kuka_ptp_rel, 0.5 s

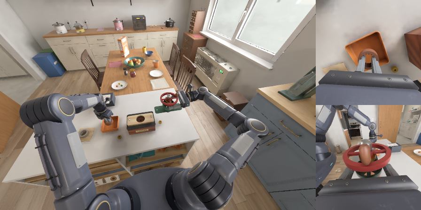R joints 64 70 82 84 -12 70 -85, 504 -193 221, 3 98 -21, 100 -3 0, 79. L joints -6 49 -16 78 -10 53 -29, 566 245 66, 0 1 -100, -52 -86 0, 18. Torso joints 507. Base. Camera 52 -19 721, 66 -15 -73, -22 -98 0

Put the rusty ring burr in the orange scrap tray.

R: GRIP(60.4)
L: PTP_REL {A1 1.32, A2 1.94, A3 0.54, A4 0.50, A5 0.24, A6 -3.02, A7 -0.84}
L: GRIP(20.7)
